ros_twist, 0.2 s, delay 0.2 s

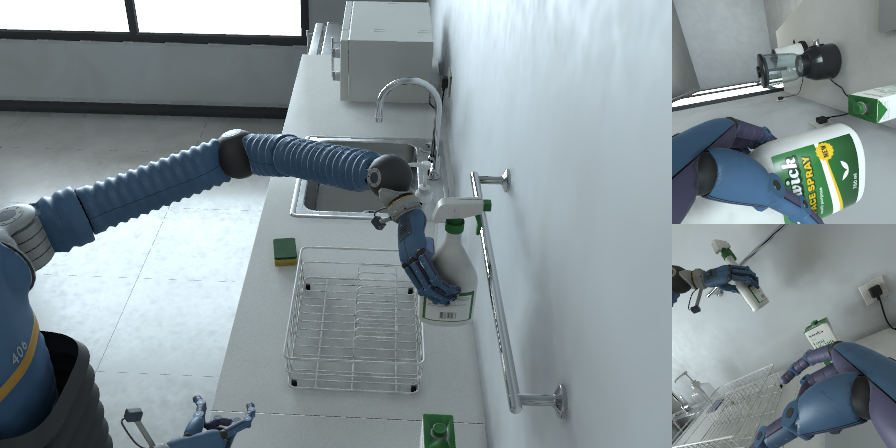R 514 -72 245, 14 97 -20, 99 -13 3, 58, tips 15 -10 141, 15 93 142, 7 34 80, -9 32 70. L 929 78 431, 74 -23 -63, 28 96 -1, 60, tips 16 -2 145, 22 -78 143, 6 -75 143, -10 -73 138. Camera 782 -984 1309, -5 82 -58, 100 6 0

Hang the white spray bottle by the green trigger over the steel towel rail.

right_twist: {linear: {x: -0.002, y: 0.001, z: 0.001}, angular: {x: 0.00, y: 0.00, z: 0.00}}
right_gripper: {position: 0.058}
right_thumb: {thumb_x: 0.000, thumb_y: 0.000, thumb_z: 0.000}
right_index: {index_x: 0.000, index_y: 0.000, index_z: 0.000}
right_middle: {middle_x: 0.000, middle_y: 0.000, middle_z: 0.000}
right_ring: {ring_x: 0.000, ring_y: 0.000, ring_z: 0.000}
left_twist: {linear: {x: 0.083, y: 0.012, z: -0.003}, angular: {x: 0.05, y: 0.00, z: -0.05}}
left_gripper: {position: 0.045}
left_thumb: {thumb_x: 0.000, thumb_y: 0.000, thumb_z: 0.000}
left_index: {index_x: 0.000, index_y: 0.000, index_z: 0.000}
left_middle: {middle_x: 0.000, middle_y: 0.000, middle_z: 0.000}
left_ring: {ring_x: 0.000, ring_y: 0.000, ring_z: 0.000}
